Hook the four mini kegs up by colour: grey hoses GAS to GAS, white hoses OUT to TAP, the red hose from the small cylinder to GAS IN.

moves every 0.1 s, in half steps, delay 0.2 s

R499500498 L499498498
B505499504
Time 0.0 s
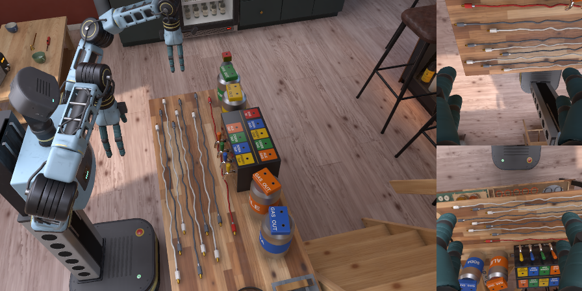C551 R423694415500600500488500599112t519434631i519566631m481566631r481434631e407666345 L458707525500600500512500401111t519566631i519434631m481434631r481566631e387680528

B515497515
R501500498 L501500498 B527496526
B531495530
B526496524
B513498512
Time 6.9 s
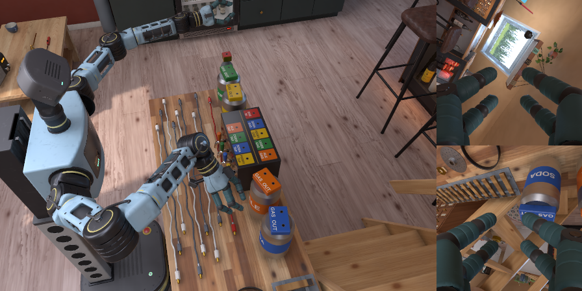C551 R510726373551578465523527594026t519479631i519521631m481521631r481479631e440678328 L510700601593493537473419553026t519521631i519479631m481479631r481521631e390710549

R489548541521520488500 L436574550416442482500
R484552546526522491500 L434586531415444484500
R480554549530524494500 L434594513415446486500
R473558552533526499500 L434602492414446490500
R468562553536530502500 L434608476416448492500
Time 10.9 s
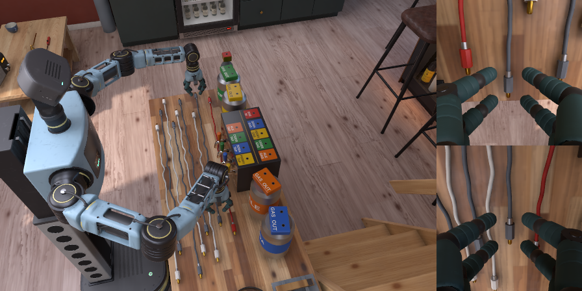C551 R495790408500600501599500517026t519479631i519521631m481521631r481479631e457718342 L468790571500600499401500484026t519521631i519479631m481479631r481521631e396726545

Re475592513
Re473590523
Re469590530
Re473574531
hold
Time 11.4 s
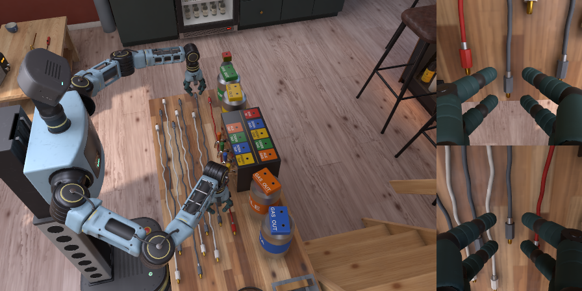C551 R495790407500600501599500517026t519479631i519521631m481521631r481479631e453737343 L468790571500600499401500484026t519521631i519479631m481479631r481521631e396726545

hold
hold
hold
hold
R499520496t500504499i500495499m500495499r500505499 L499518496t500496499i500504499m500504499r500496499
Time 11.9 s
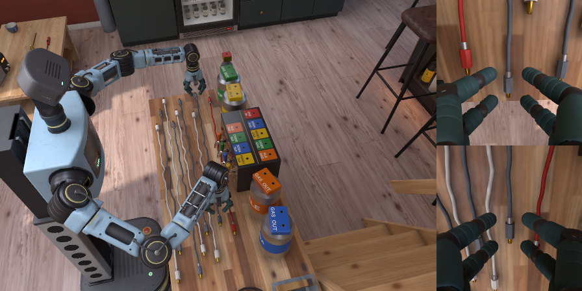C551 R495790407500600501599500517026t519479631i519521631m481521631r481479631e449746346 L468790571500600499401500484026t519521631i519479631m481479631r481521631e396726544

R501540496500502500500t500514495i500480493m500480493r500520493 L499540494t500485494i500520492m500520492r500480492
R501560496t500506498i500491497m500491497r500509497 L499558494t500494498i500507498m500507498r500493498
R500564498t500514494i500479490m500479490r500521490 L501562496t500486495i500521491m500521491r500479491
R498556498t500495503i500508504m500508504r500492504 L500556498t500506503i500492504m500492504r500508504
R498546498i500511505 L498544498
R498528498m500511504r500489504 L496526497
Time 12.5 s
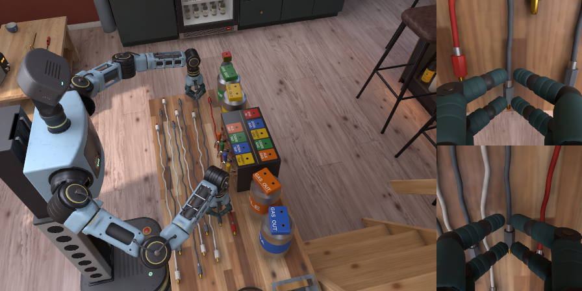C551 R496798407500600501599500516001t519489628i519507626m481507627r481493627e448748347 L468798570500600499401500484002t519510628i519492627m481492627r481508627e397729543

Rm500508503r500493502 L496516497m500494502r500507503
Rm500504501
Rt500499500
hold
Lm500497501
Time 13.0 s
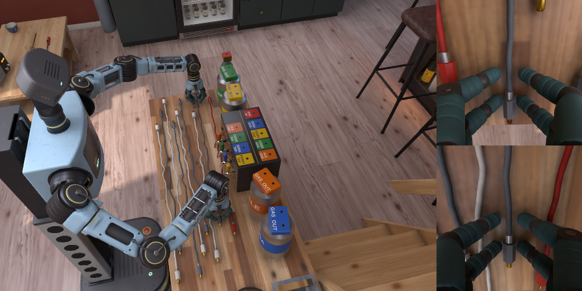C551 R495803407500600501599500516017t519483631i519517631m481517631r481484631e447750347 L468803570500600499401500484017t519517631i519483631m481484630r481517631e399731542

Rt500504500i500495500m500496500r500504500 Lt500496501i500504501m500503501r500497501
Lt500496500i500504500
Rt500505500i500495500 Lt500495500i500505500m500504500r500496500
Rt500501500i500499500m500499500r500501500 Lt500499499i500501499m500501499r500498499
Rt500512494i500480490m500479491r500521491 Lt500487494i500520490m500521490r500478490
Rt500523486i500465476m500463477r500537477 Lt500476486i500535476m500537476r500462476
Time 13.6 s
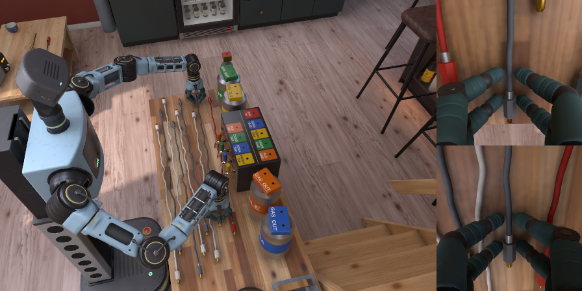C551 R495803407500600501599500516008t519488631i519512631m481515631r481484631e447750347 L468803570500600499401500484009t519513631i519487631m481485631r481516631e399731542

Rt500526483i500462470m500458469r500542469 Lt500474483i500538470m500542468r500457468
Rt500521488i500468478m500465477r500535477 Lt500476485i500536473m500539471r500460471
R498498498t500522487i500467477m500464476r500536476 L500496498
R498486498 L500484498
R498470498 L500468498
R498452498 L498450500
